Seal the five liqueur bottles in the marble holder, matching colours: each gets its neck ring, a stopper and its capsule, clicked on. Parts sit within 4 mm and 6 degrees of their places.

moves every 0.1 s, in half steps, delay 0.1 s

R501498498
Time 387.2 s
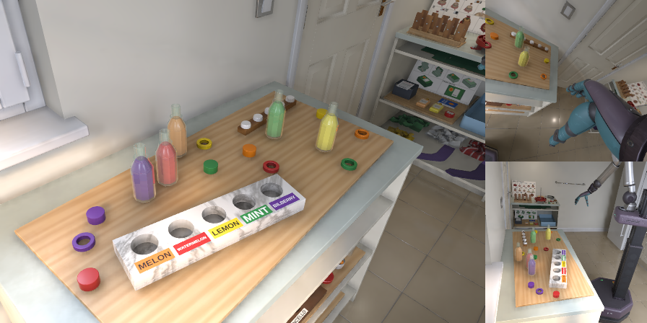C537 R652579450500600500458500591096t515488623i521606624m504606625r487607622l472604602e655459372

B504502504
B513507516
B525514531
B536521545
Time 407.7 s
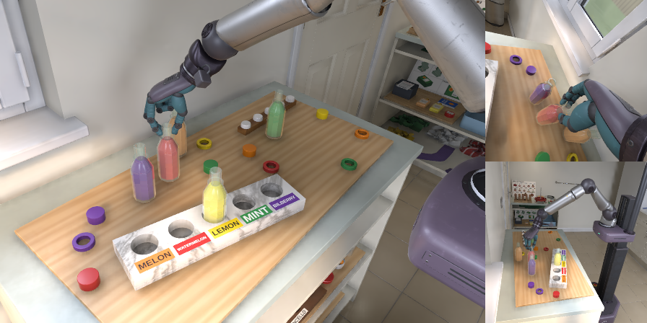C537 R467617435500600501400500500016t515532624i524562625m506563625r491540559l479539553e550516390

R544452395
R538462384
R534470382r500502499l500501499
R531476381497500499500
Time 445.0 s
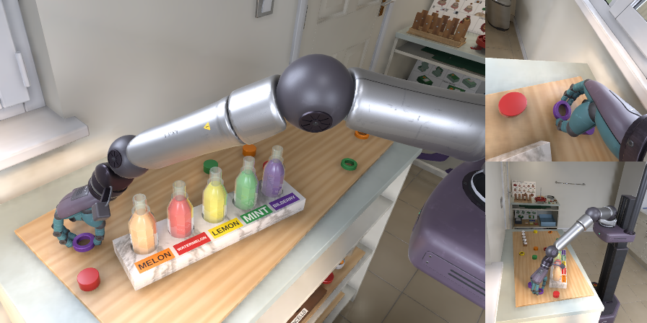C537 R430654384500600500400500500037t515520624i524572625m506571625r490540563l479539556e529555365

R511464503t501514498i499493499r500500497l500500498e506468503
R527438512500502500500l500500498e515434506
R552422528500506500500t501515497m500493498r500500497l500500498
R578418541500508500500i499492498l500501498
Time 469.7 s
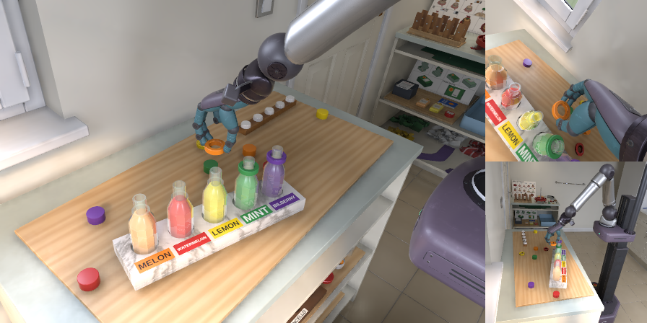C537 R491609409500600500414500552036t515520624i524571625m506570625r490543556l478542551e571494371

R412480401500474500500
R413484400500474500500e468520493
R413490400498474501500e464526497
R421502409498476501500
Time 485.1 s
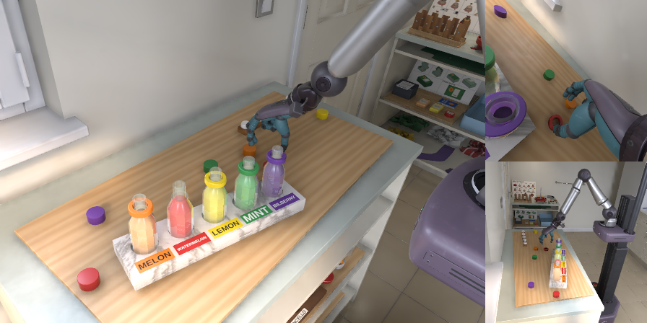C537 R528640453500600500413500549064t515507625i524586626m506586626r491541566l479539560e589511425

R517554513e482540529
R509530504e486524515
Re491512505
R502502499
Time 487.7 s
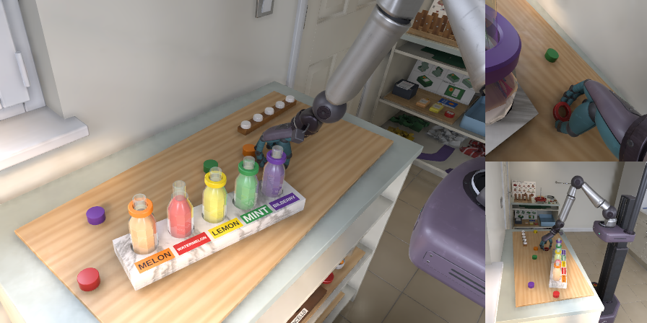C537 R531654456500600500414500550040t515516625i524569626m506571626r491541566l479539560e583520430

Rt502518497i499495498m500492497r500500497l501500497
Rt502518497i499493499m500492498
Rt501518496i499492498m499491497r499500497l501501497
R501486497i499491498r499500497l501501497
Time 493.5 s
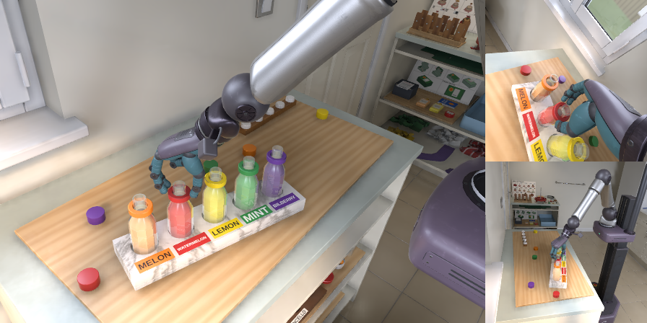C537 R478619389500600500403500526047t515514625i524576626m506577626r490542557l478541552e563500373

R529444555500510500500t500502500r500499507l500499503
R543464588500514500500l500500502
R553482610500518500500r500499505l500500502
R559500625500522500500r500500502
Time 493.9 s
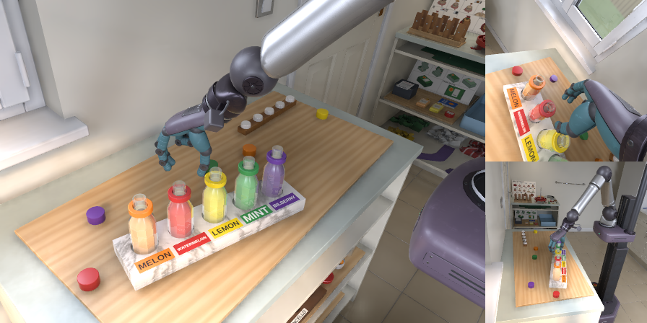C537 R483611399500600500405500532049t515515625i524578625m506579626r490540564l478539556e570495379

R561508628500522500500
R562514630500522500500l500500502
R562518630500522500500
R562520630500524500500
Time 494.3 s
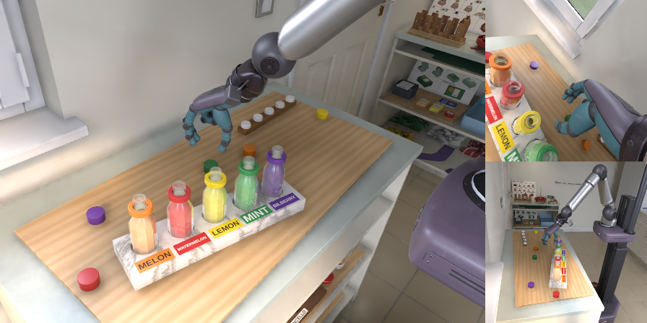C537 R493613422500600500410500544049t515515625i524578625m506579626r490540566l478539558e574496389

R561520628500524500500l501500501
R561520628500522500500r500500501
R563520627501522502500
R564522629501522502500
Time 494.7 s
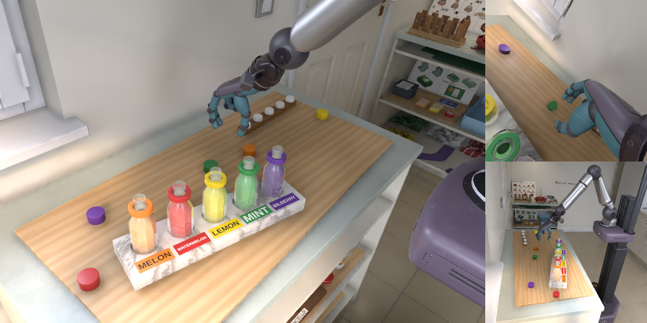C537 R503616444500600500417500556049t515515625i524578625m506579626r490540566l479539559e578499401

R561522628500522500500
R561522628500524500500
R561520628500524500500
R563520627500524500500
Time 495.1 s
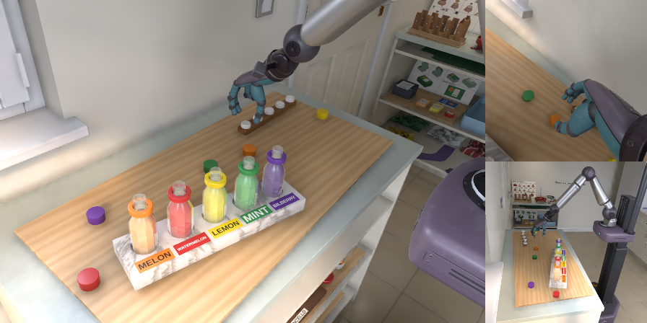C537 R514620466500600500425500566049t515515625i524578625m506579626r490540566l479539559e582504413

R563522627500522500500
R561522628501522502500
R561522628503522501500
R561522628502522499500
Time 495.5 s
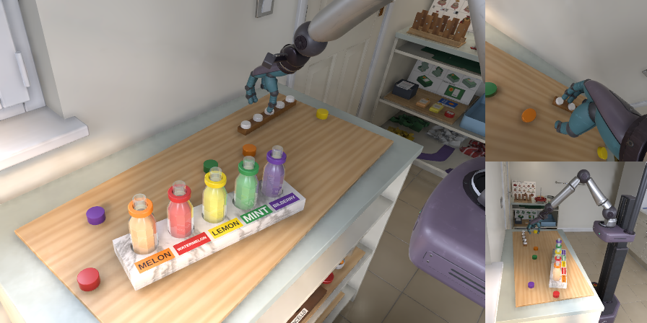C537 R524624488500600499435500576049t515515625i524578625m506579626r490540566l479539559e587511424

R561520628502522499500
R560522627500524500500
R562522626501524502500
R562522626501524502500
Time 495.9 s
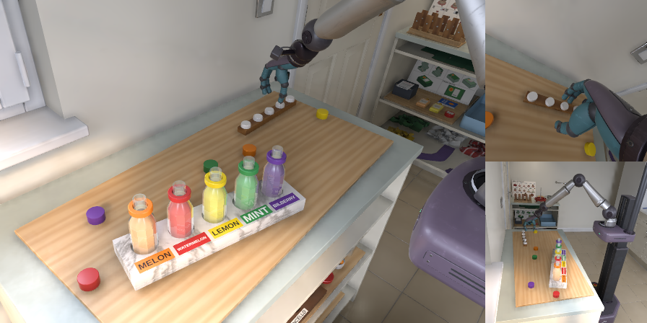C537 R535628510500600499446501584049t515515625i524578625m506579626r490540566l479539559e590521434

R560524627502522499500
R559528625502522499500
R556534620502522499500
R553544606503520501500
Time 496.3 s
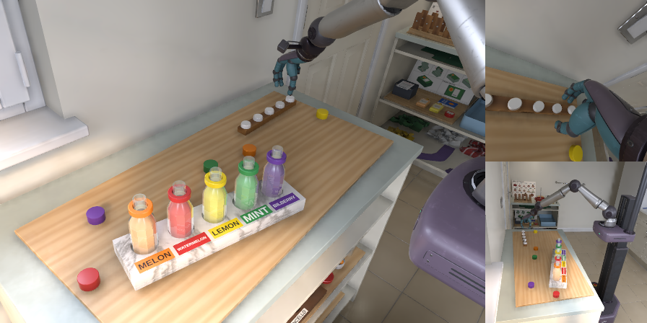C537 R545633533500600499458501591049t515515625i524578625m506579626r490540566l479539559e592535443

R541552585503516501500
R528552553
R513544527
R505528509500502500500
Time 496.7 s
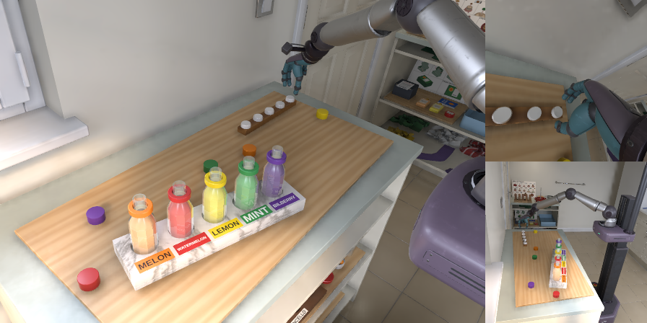C537 R552642546500600500465500594049t515515625i524578625m506579626r490540566l479539559e593550448

hold
hold
hold
hold
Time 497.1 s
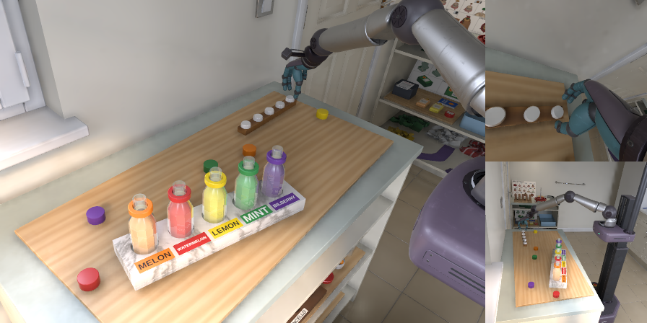C537 R552645547500600500466500594049t515515625i524578625m506579626r490540566l479539559e593552449

hold
hold
R500496496
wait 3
R501506497t500505500i500495500m500494500
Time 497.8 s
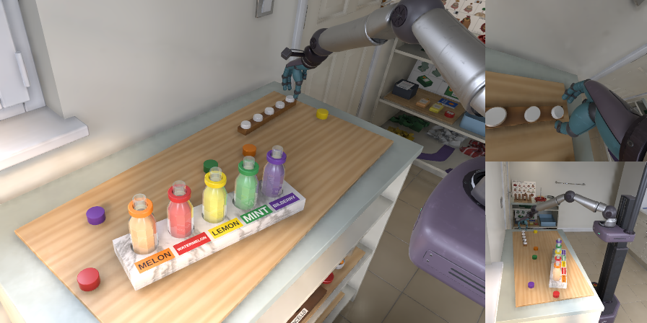C537 R552644547500600500466500594049t515515625i524578625m506579626r490540566l479539559e592552449

R502514495
R502522495t500505500i500495500m500494500
R502522496t500505500i500494500m500494500
R501518497i500494500m500494500
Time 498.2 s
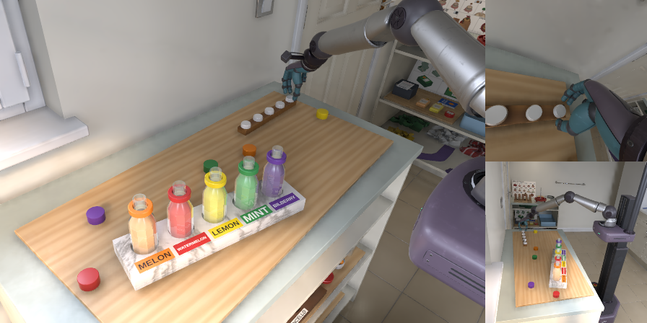C537 R552648547500600500466500594036t515521625i524572626m506572626r490540566l479539559e592554449

R501512497t500504500i500494500m500494500
R501508497t500505500i500494500m500494500
Rt500505500i500494500m500494500
R501500497t500505500i499499500m500499500
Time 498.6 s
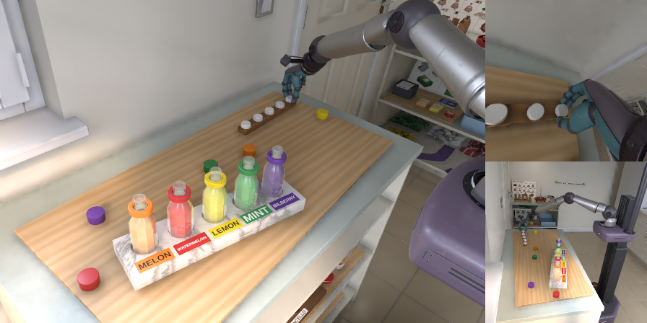C537 R552650547500600500466500594025t515525625i525565626m506565626r490540566l479539559e592555449

Rt500505499i499497499m500497499r500500499
Rt500512497i499494498m500494497r500500497l500500498
Rt501518495i499490497m500490496
Rt501518494i498490497m500490496r500500497l501500497
Rt502519494i498488497m500489496r500500497
Rl501500498
Rr500500497l500500498
R501492497i498489497l500500498
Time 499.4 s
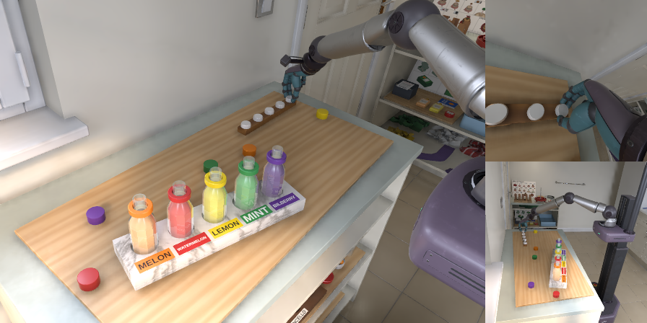C537 R552650547500600500466500594023t515527624i524565626m507564626r491540562l480539556e592555449

R501482497r500500497l500500498
R501466497
R501450497m499490496r499501497l500501498
R499436489
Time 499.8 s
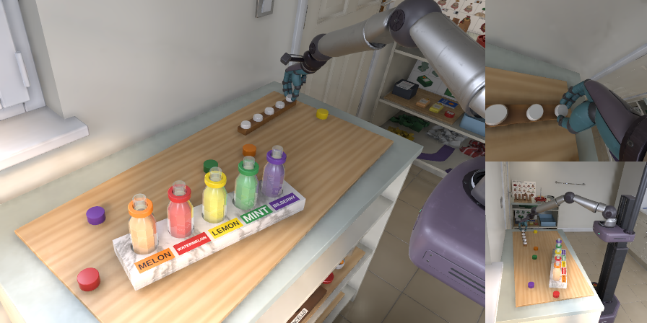C537 R552647547500600500466500594022t515527624i524564626m507563625r491540559l479539553e592552449

R498424476500496500500
R492422449500492500500
R486426418500488500500r500502499l500501499
R479436390500484500500
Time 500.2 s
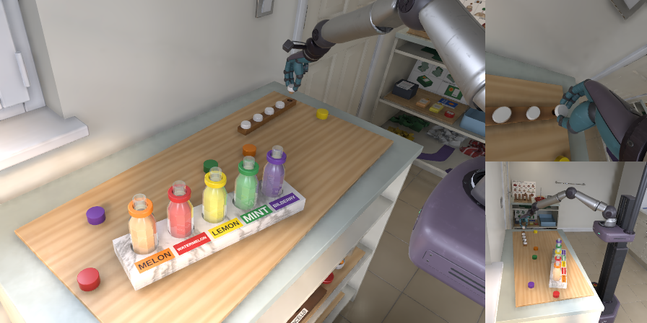C537 R551635542500600500464500593022t515527624i524564626m506563625r490541557l479540552e594537444

R477446375500482500500
R476454369500482500500
R478458368500482500500
R477462366500482500500
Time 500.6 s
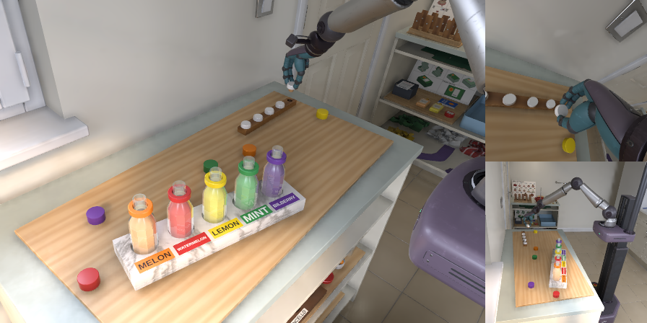C537 R547625521500600501454499589022t515527624i524564626m506563625r490542556l478541551e595518434

R477462366498480501500
R477464366497480499500
R478464368497480499500
R478464368499482498500
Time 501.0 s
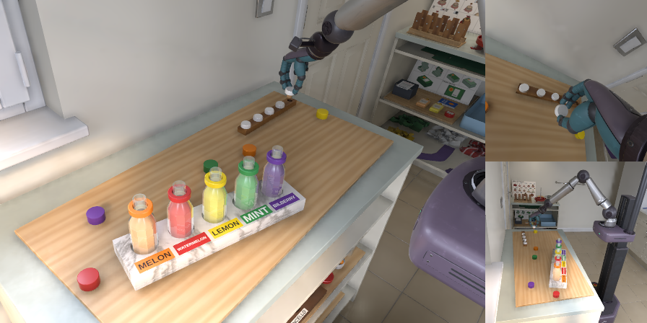C537 R543619499500600500445499583022t515527624i524564626m506563625r490542556l478541551e597505422

R477464366500482500500
R477464366500480500500
R478466368498480501500
R478466368498480501500
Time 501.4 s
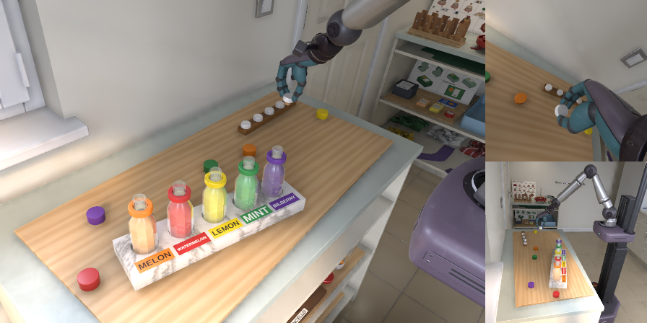C537 R538613476500600501436499576022t515527624i524564626m506563625r490542556l478541551e598495409

R476466369498482501500
R476466369500482500500
R478468368499482498500
R478472368499480498500
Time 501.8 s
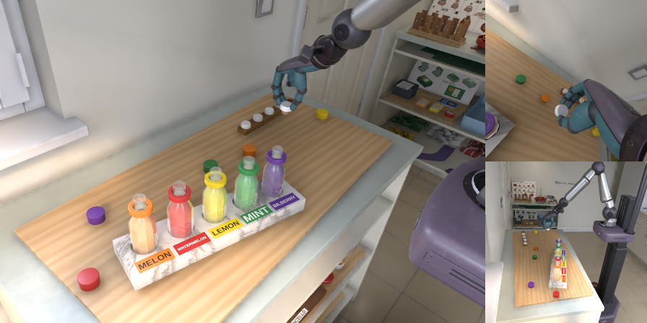C537 R534607453500600501427499569022t515527624i524564626m506563625r490542556l478541551e599489395

R478476368497480499500
R482490379498482501500
R485508396500486500500
R488524426500490500500
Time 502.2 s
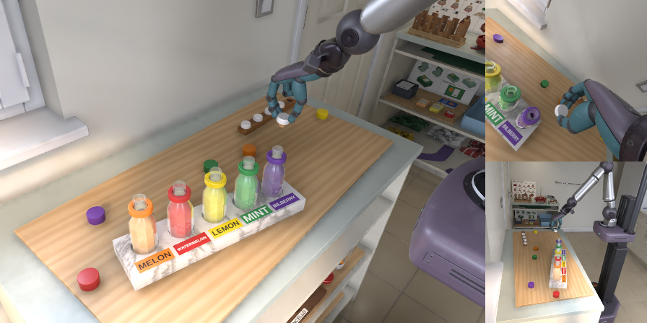C537 R530604431500600500420500560022t515527624i524564626m506563625r490542556l478541551e600485382

R491532457
R499528482
R502518495
hold
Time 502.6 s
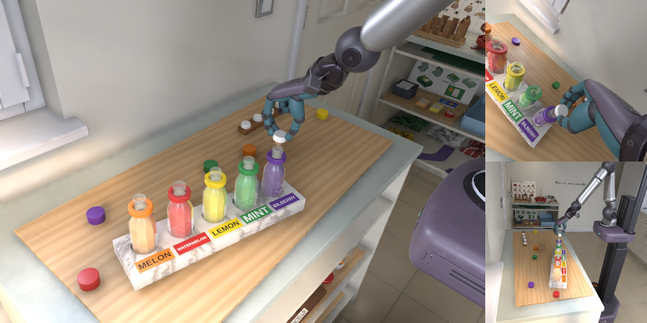C537 R528609424500600500418500558022t515527624i524564626m506563625r490542556l478541551e595486381

hold
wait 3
R504500500
R505500502
hold
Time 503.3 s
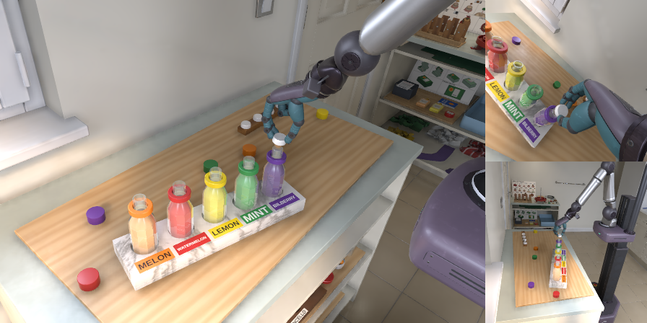C537 R528610424500600500418500558022t515527624i524564626m506563625r490542556l478541551e594486381

hold
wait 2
R502500499
R500504500
R498508501
